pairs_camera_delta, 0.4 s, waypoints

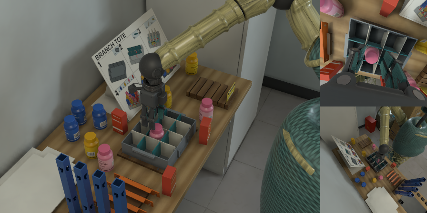R -25 42 1517, 0 74 67, 49 -59 65, 51. Base. Camera 1187, -1 -74 -67

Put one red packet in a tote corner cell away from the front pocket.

position x=-73 y=-44 z=+18 rotation rx=-0.2 ry=+2.4 rz=+1.6 | base forward=+0 left=+0 turn_left=+0.0
